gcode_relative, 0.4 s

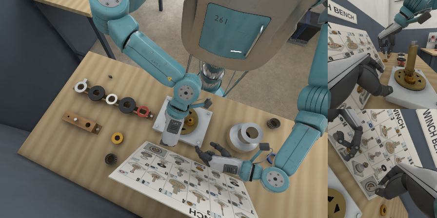R 541 -80 145, 4 -28 -96, 99 15 0, 2, tips 15 34 125, 16 57 126, 7 45 64. L 510 65 100, -46 -58 -67, -59 76 -26, 31, tips 15 -15 124, 15 -78 125, 6 -44 74. Base. Camera 643 -20 725, -32 -17 -93, -39 92 -4

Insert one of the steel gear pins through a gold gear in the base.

T1 G91 G1 X-86.7 Y59.7 Z9.5 A0.0 B0.0 C0.8 S0.2
